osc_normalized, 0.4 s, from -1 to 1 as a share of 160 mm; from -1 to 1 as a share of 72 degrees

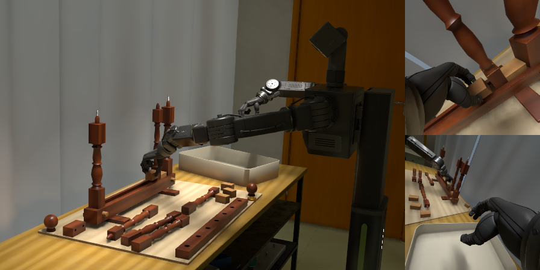R 494 -358 274, -1 40 -92, 77 59 25, 45, tips 13 11 105, 20 68 106, 5 68 106, -8 34 56, -18 33 50. L 695 177 109, 13 -8 -99, -99 0 -13, 26, tips 13 -19 104, 20 -57 105, 6 -57 105, -9 -35 47, -18 -35 43. Base. Camera -299 1967 658, 39 -90 -19, -91 -41 4

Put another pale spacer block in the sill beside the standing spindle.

[-0.002, -0.001, 0.001, 0.000, 0.000, 0.000, -0.11, 0.000, 0.000, 0.000, 0.000, 0.000, 0.000, 0.000, 0.000, 0.000, 0.000, 0.000, 0.000, 0.000, 0.000, 0.000, 0.017, -0.006, -0.005, 0.000, 0.000, 0.000, 0.72, 0.000, 0.000, 0.000, 0.000, 0.000, 0.000, 0.000, 0.000, 0.000, 0.000, 0.000, 0.000, 0.000, 0.000, 0.000, 0.000, 0.000, 0.000]
